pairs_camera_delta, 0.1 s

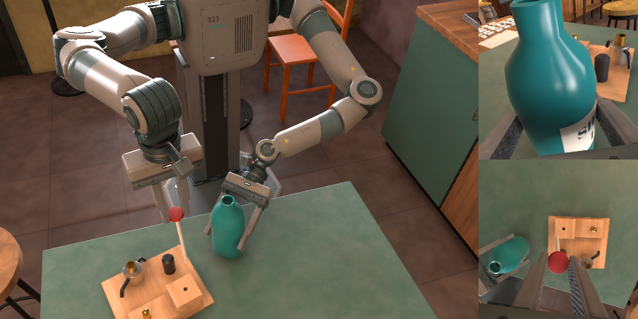R -125 102 822, 2 70 71, -91 32 -28, 30. L -38 205 1104, -43 87 -25, -88 -34 33, 87. Camera 998, 1 -70 -71

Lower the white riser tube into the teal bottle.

R: position x=+27 y=-59 z=-2 rotation rx=+0.2 ry=-1.9 rz=-1.0 grip=-2 | L: position x=+0 y=-1 z=+0 rotation rx=-0.1 ry=+0.0 rz=+0.0 grip=-9
